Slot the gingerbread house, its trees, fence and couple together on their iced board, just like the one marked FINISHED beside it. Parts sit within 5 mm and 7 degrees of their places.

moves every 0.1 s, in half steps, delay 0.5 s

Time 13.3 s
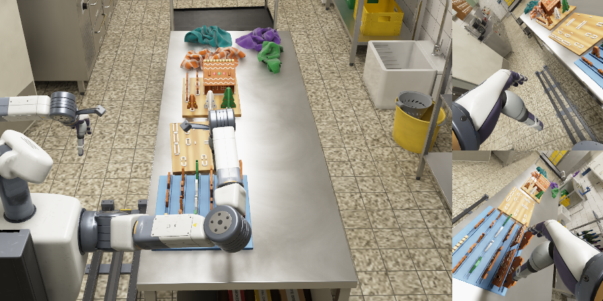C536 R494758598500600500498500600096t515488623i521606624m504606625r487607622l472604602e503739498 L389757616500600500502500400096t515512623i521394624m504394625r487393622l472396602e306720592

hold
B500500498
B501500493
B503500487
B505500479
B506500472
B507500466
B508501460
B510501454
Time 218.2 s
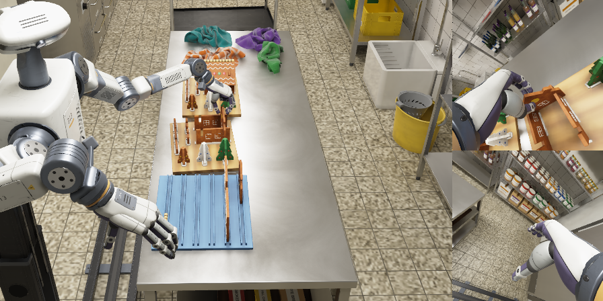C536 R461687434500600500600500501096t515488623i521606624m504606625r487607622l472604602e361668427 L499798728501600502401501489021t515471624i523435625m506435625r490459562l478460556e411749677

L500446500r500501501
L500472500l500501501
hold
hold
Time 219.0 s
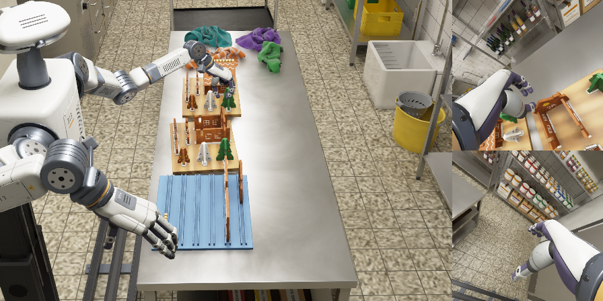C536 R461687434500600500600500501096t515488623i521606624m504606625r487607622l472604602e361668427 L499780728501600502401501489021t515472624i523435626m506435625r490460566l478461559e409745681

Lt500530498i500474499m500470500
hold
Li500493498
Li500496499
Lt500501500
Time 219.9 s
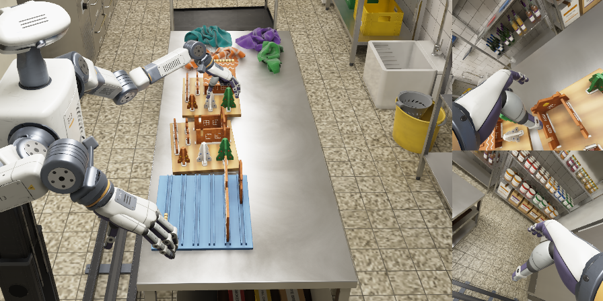C536 R461687434500600500600500501096t515488623i521606624m504606625r487607622l472604602e361668427 L499780728501600502401501489096t515512623i524396625m506394625r490460566l478461560e409745681

L506472468
L510470442500502500500i500512500m500511500
L514478420t500491500i500511500m500512500
L519488402497504501500t500491499i500512500m500512500e498532473
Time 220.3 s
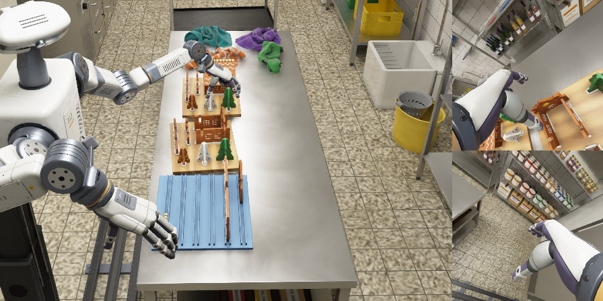C536 R461687434500600500600500501096t515488623i521606624m504606625r487607622l472604602e361668427 L499780728501600502401501489096t515512623i524394624m506394625r490460566l478461560e409745681

L519494396t500489500i500512500m500512500
L520498394497504501500t500490500i500512500m500512500
L519502396t500490500i500512500m500512500
L518508393500504500500t500491500i500512500m500512500
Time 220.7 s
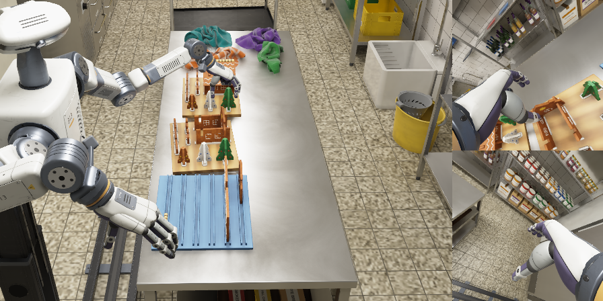C536 R461687434500600500600500501096t515488623i521606624m504606625r487607622l472604602e361668427 L501775720501600502401501490073t515496625i523408625m506407625r490460566l478461560e408746680

L519508396t500490500i500506500
L519510396498502499500t500497500i500505500m500506500
L519514396497504501500t500496500m500504500
L519518396t500497499i500503499m500503499
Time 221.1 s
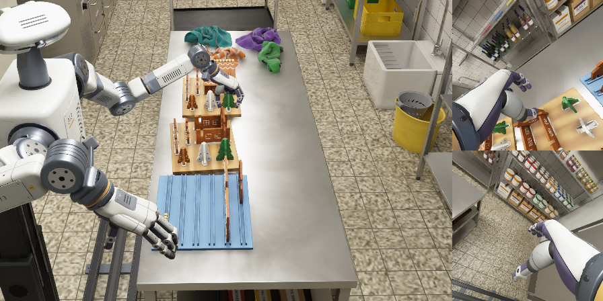C536 R461687434500600500600500501096t515488623i521606624m504606625r487607622l472604602e361668427 L505774695500600501400500492041t515482625i524426626m506425626r490460566l478461560e408754673

L521518397t501491498i500505499m500504498r500500498l501499498
L520522398498504499500t500498500i501500500m500500499r500500501l501500500e520526450
L519526402i500499501m500499501r500500501
L515532411
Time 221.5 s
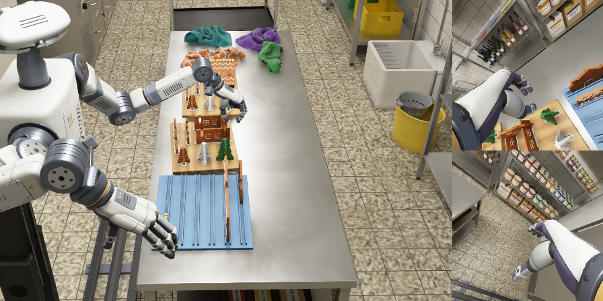C536 R461687434500600500600500501096t515488623i521606624m504606625r487607622l472604602e361668427 L509776676501600501400501494026t515475625i524434626m506433626r490460566l478461560e409758668

L513532428500502500500
L508532452
L505532472
L502522488
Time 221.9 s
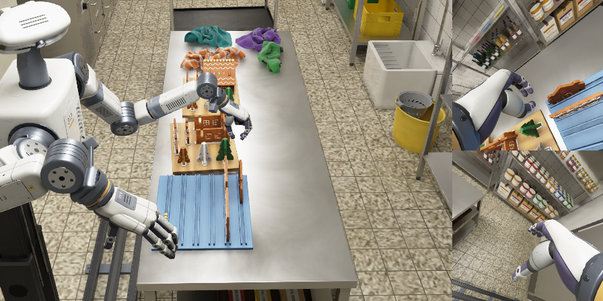C536 R461687434500600500600500501096t515488623i521606624m504606625r487607622l472604602e361668427 L513780654500600500400500497018t515470624i524437625m506436624r490460565l479461559e413763659

hold
hold
hold
L500512500
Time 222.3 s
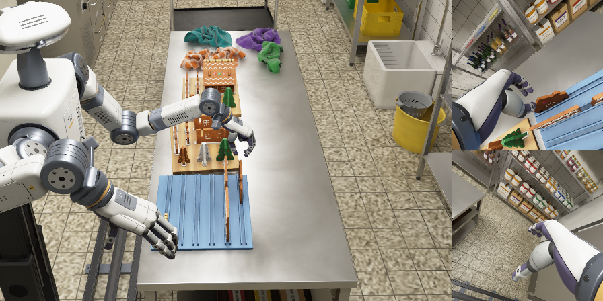C536 R461687434500600500600500501096t515488623i521606624m504606625r487607622l472604602e361668427 L515786641500600500400500498021t515471625i524435626m506435626r490460566l479461560e415767651

L499524497
L499532497
L501530498
L501528498
L501524498
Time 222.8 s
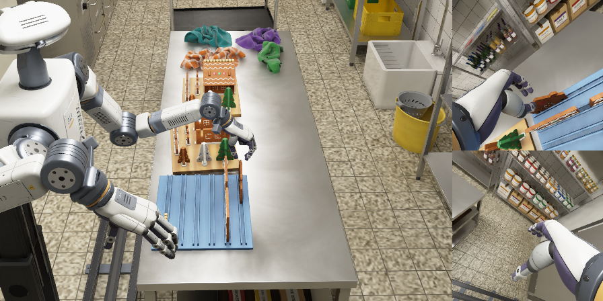C536 R461687434500600500600500501096t515488623i521606624m504606625r487607622l472604602e361669427 L516788640500600500400500498021t515471625i524435626m506435626r490460566l479461560e415768649

L500522500
L500516500
L500510500
hold
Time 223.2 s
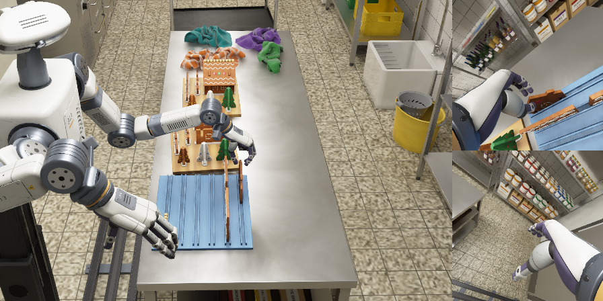C536 R461687434500600500600500501096t515488623i521606624m504606625r487607622l472604602e361669427 L516795640500600500400500498021t515471625i524435626m506435626r490460566l479461560e413769648

L500500500
hold
Lt500494500i500506500m500506500
hold
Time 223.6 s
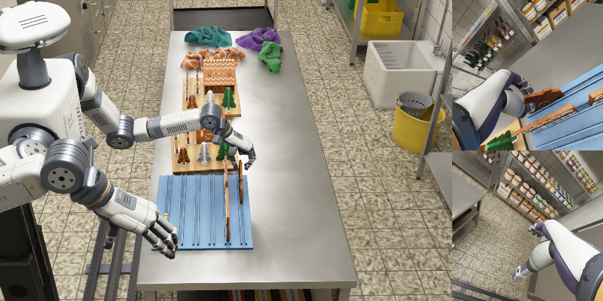C536 R461687434500600500600500501096t515488623i521606624m504606625r487607622l472604602e361669427 L516799639500600500400500498021t515471625i524435626m506435626r490460566l479461560e412769648

Lt500494500i500507500m500506500
Lt500495500i500507500m500506500
Lt500495500i500507500m500506500
Lm500506499
Lt500496499i499504499m500502499
Lt501491497i499505498m500502498r500500498l500499499
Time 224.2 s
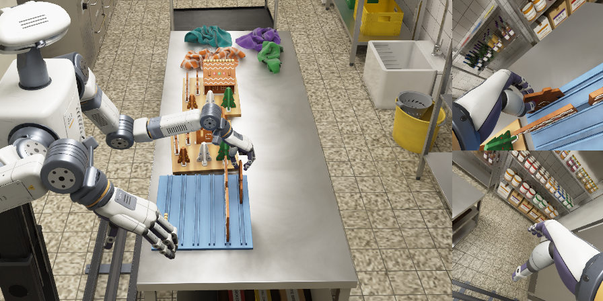C536 R461687434500600500600500501096t515488623i521606624m504606625r487607622l472604602e361669427 L516799639500600500400500498012t515467625i524440626m506439626r490460566l479461560e412770648

Lt501486495i499506497m499504497r500500497l500500497
Lt501486495l501500497
L500496500i498507497r500500497l501500497
L500480500t501488496m500505498r500500497
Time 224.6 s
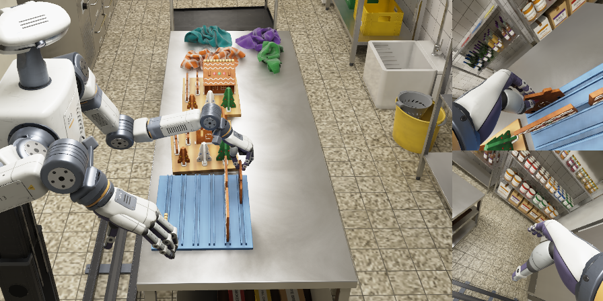C536 R461687434500600500600500501096t515488623i521606624m504606625r487607622l472604602e361669427 L516799639500600500400500498005t515465625i524445627m506445626r490460566l479461560e412770648

L500460500i498508497l500500498
L499438504r500500497l500500498
L494420510
L487404527r500499497l500499498
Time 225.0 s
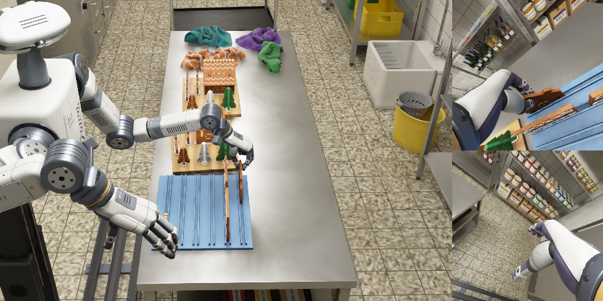C536 R461687434500600500600500501096t515488623i521606624m504606625r487607622l472604602e361669427 L516799639500600500400500498003t515463625i525445626m506444625r490460563l479461557e412770648

L481402544
L473410563500498500500
L466422575r500499498l500499499
L460438585
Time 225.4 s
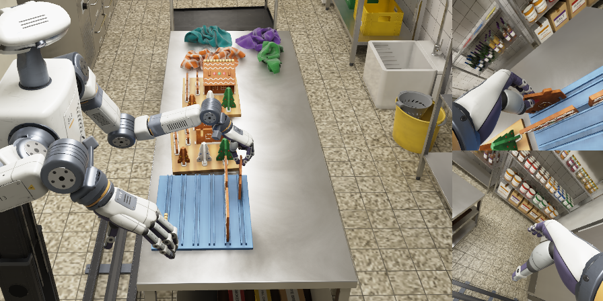C536 R461687434500600500600500501096t515488623i521606624m504606625r487607622l472604602e361669427 L516792640500600500400500498003t515463625i524445626m506444626r490460560l479461555e413768649

L457450595
L456462601498498499500t502488496r499498499l500499499
L456472603e466484538
L453484604500498500500
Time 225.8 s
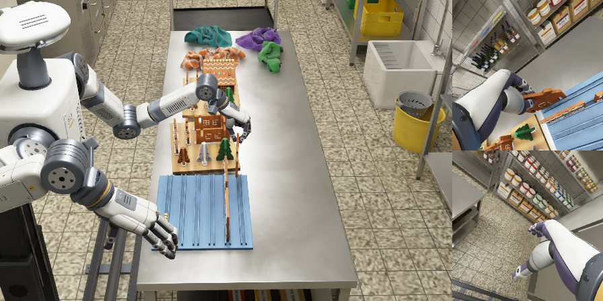C536 R461687434500600500600500501096t515488623i521606624m504606625r487607622l472604602e361669427 L512772648501600500400501497003t515463625i525445626m506444626r490459558l479460553e416764656

L452492606
L454500607
L455506605500498500500
L452514606
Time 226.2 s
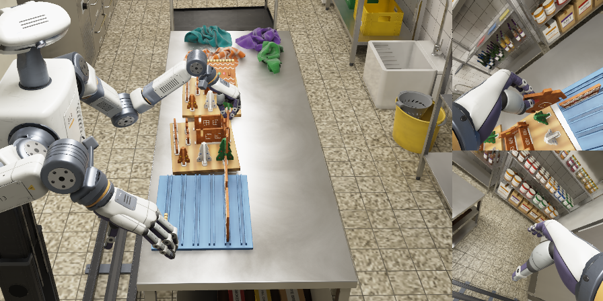C536 R461687434500600500600500501096t515488623i521606624m504606625r487607622l472604602e361669427 L503761667501600500400501496003t515463625i525445626m506444626r490458556l478459551e411758667

L454522602
L456532601502498501500
L458540595
L464548582500498500500
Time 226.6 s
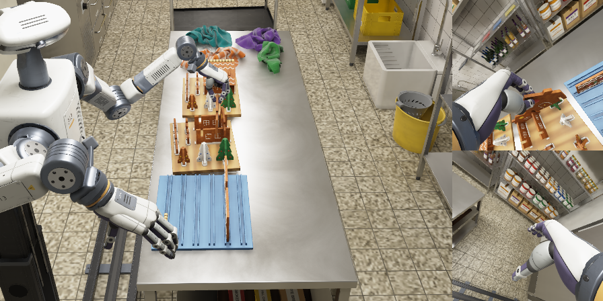C536 R461687434500600500600500501096t515488623i521606624m504606625r487607622l472604602e361669427 L493759689501600499400501496003t515463625i525445626m506444626r489457556l478458551e402755674

L471554564
L482552540
L492544520
L498526506
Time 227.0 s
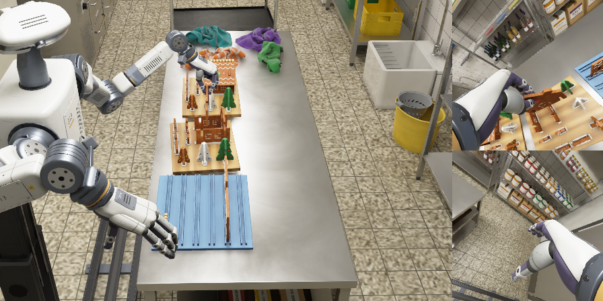C536 R461687434500600500600500501096t515488623i521606624m504606625r487607622l472604602e361669427 L484764711501600499400501494003t515463625i525445626m506444626r489457556l478458551e395752678

hold
hold
L500498500
Lt503488496m499506497l501501501
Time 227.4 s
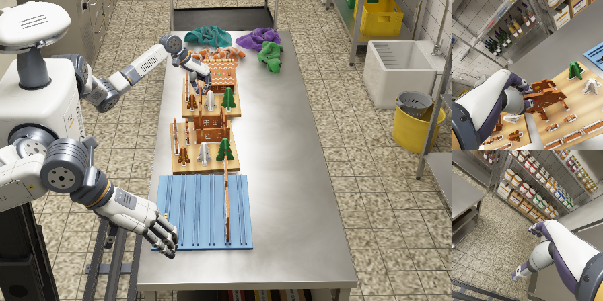C536 R461687434500600500600500501096t515488623i521606624m504606625r487607622l472604602e361669427 L477774725502600499400501494003t515463625i525445626m506444626r489457556l478458551e392752679

Li498506498
hold
Lt502488496l501501501
Li498507497
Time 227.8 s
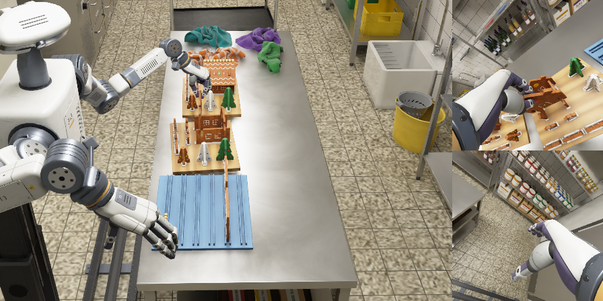C536 R461687434500600500600500501096t515488623i521606624m504606625r487607622l472604602e361669427 L477778726501600499400501494003t515463625i525445626m506444626r489457556l478458551e392753678

hold
hold
hold
hold
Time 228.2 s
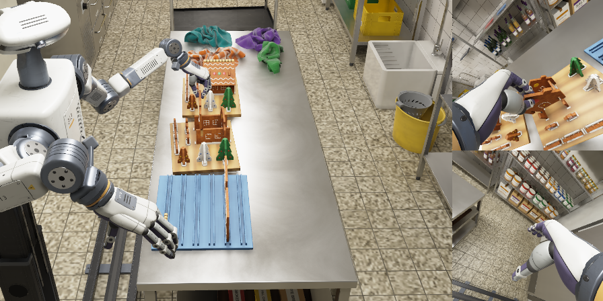C536 R461687434500600500600500501096t515488623i521606624m504606625r487607622l472604602e361669427 L477778726501600499400501493003t516463625i524445626m506444625r489457556l478459552e392753678

hold
L501504498503496499500
L501508498503492499500
L501512498503494499500
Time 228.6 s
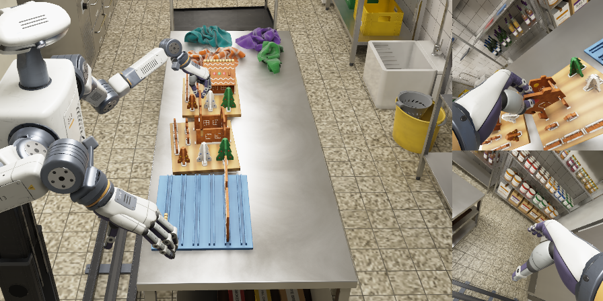C536 R461687434500600500600500501096t515488623i521606624m504606625r487607622l472604602e361669427 L477778726501600499400501493003t515463624i524445626m506445625r489457556l479460552e392753678

L500512500
L500514500
L500512500
hold
hold
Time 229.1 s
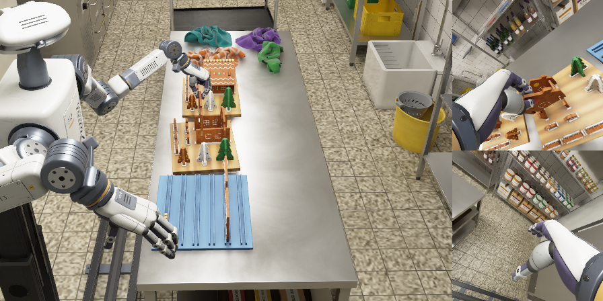C536 R461687434500600500600500501096t515488623i521606624m504606625r487607622l472604602e361669427 L477779726502600501401502490003t515463624i524445626m506445625r489457556l479460552e392754678

hold
L500510500
L500522500
L500528500e503510486
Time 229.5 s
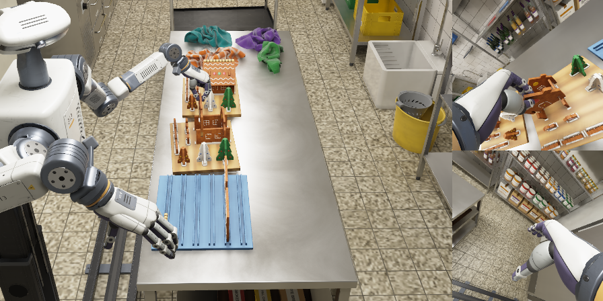C536 R461687434500600500600500501096t515488623i521606624m504606625r487607622l472604602e361669427 L478781726502600501401502490003t515463624i524445626m506445625r489457556l479460552e391755677

L500526500
L500522500
L501518498
L500514500
L500510500
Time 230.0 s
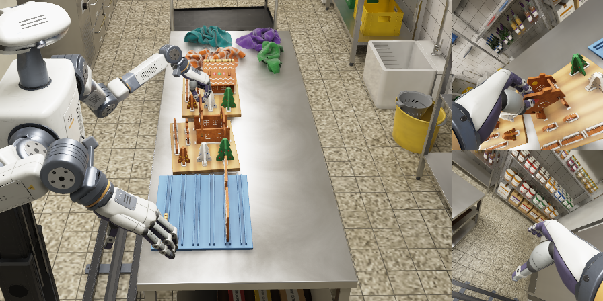C536 R461687434500600500600500501096t515488623i521606624m504606625r487607622l472604602e361669427 L478784726502600501401502490003t515463624i524445626m506445625r489457556l479460552e391755676

L500504500
hold
hold
hold
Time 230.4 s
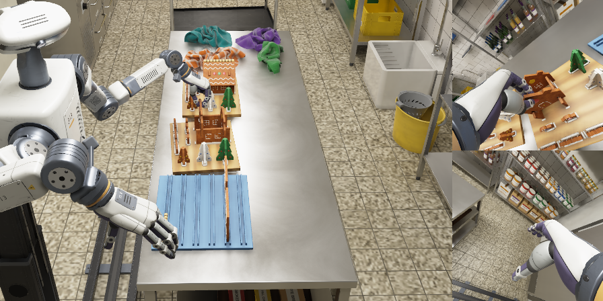C536 R461687434500600500600500501096t515488623i521606624m504606625r487607622l472604602e361668427 L478788726502600501401502490003t515463624i524445626m506445625r489457556l479460552e392757674

L500500500
L500498500
L500496500
hold
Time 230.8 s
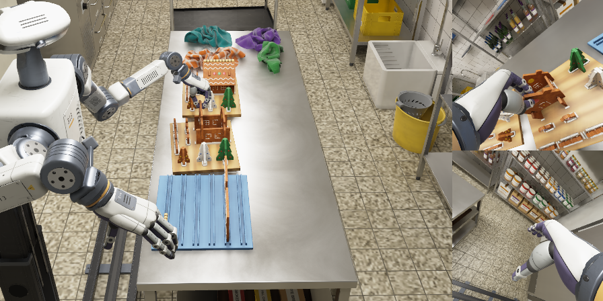C536 R461687434500600500600500501096t515488623i521606624m504606625r487607622l472604602e361668427 L478790726502600501401502490003t515463624i524445626m506445625r489457556l479460552e392757674

L500496500
L500494500
L500488500
L500484500
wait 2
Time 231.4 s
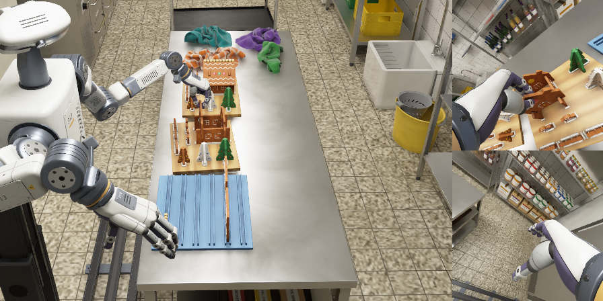C536 R461687434500600500600500501096t515488623i521606624m504606625r487607622l472604602e361668427 L478789726502600501401502490003t515463624i524445626m506445625r489457556l479460552e392757674

hold
L499500502
L499502502
L499508502
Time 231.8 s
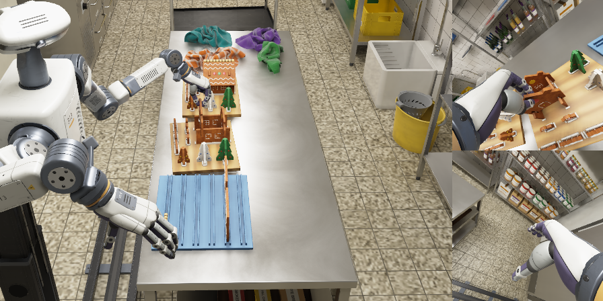C536 R461687434500600500600500501096t515488623i521606624m504606625r487607622l472604602e361668427 L478787726502600501401502490003t515463624i524445626m506445625r489457556l479460552e392757674

L500512500499500502500
L498512499
L500508500
hold
L500502500
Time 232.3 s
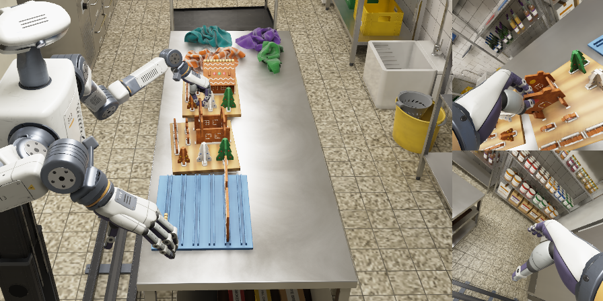C536 R461687434500600500600500501096t515488623i521606624m504606625r487607622l472604602e361668427 L477787726502600501401502490003t515463624i524445626m506445625r489457556l479460552e392757674

hold
hold
L500500500
L500496500
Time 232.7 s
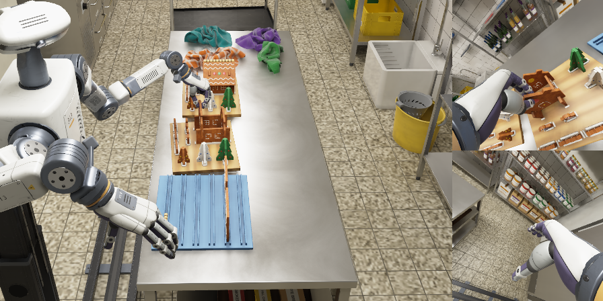C536 R461687434500600500600500501096t515488623i521606624m504606625r487607622l472604602e361668427 L477789726501600501401501490003t515463624i524445626m506445625r489457556l479460552e392757674

hold
L500496500
L500496500
L500494500
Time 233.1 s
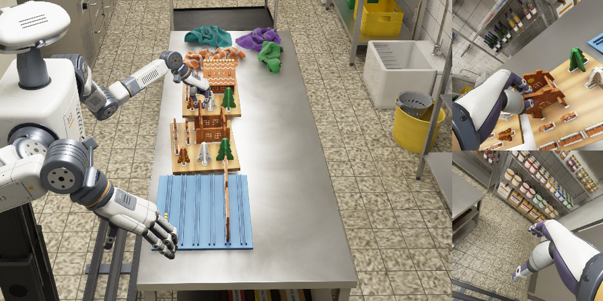C536 R461687434500600500600500501096t515488623i521606624m504606625r487607622l472604602e361668427 L477789726501600501401501490003t516463624i524445626m506445625r489457556l479460552e392757674

L500488500
L500484500
hold
hold
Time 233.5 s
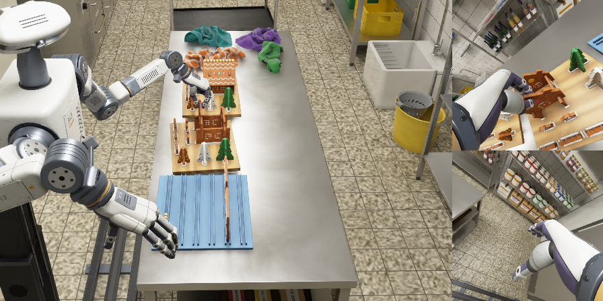C536 R461687434500600500600500501096t515488623i521606624m504606625r487607622l472604602e361668427 L477789726501600501401501490003t515463624i524445626m506445625r489457556l479460552e392757674

hold
L500502500
L500504500
L500510500
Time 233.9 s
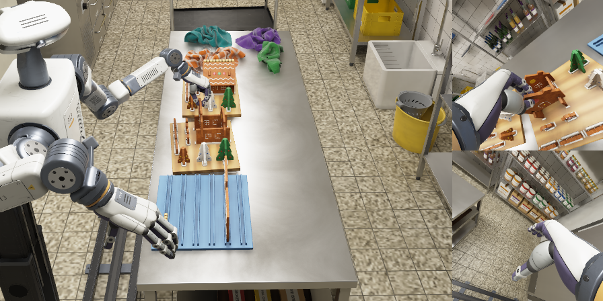C536 R461687434500600500600500501096t515488623i521606624m504606625r487607622l472604602e361668427 L477787726501600501401501490003t515463624i524445626m506445625r489457556l479460552e392756675

L500512500
L500512500
L500508500
hold
hold
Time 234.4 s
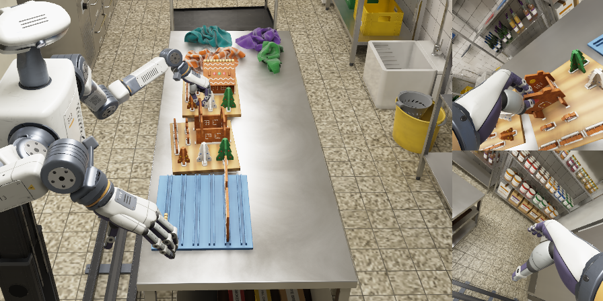C536 R461687434500600500600500501096t515488623i521606624m504606625r487607622l472604602e361668427 L477787726501600501401501490003t515463624i524445626m506445625r489457556l479460552e392756675

hold
L499498502
L500496500
L500496500
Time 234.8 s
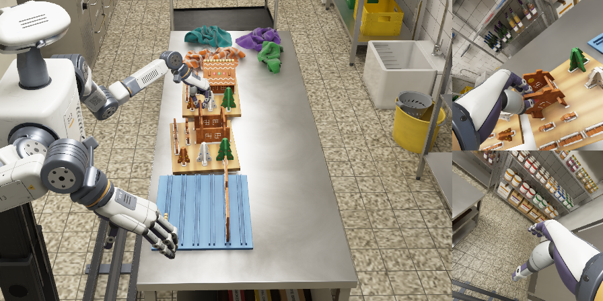C536 R461687434500600500600500501096t515488623i521606624m504606625r487607622l472604602e361668427 L477789726501600501401502490003t515463624i524445626m506445625r489457556l479460552e392757674

L500496500
L500494500
L500488500
L500486500
L500490500
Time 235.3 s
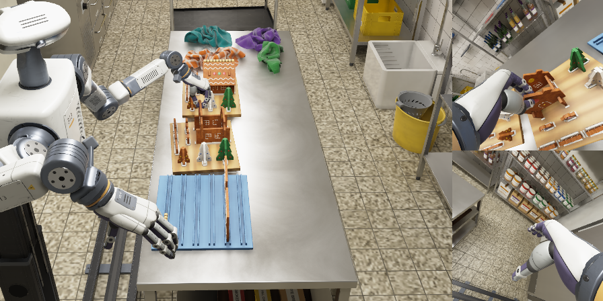C536 R461687434500600500600500501096t515488623i521606624m504606625r487607622l472604602e361668427 L477789726501600501401501490003t515463624i524445626m506445625r489457556l479460552e392757674

hold
hold
hold
L500502500
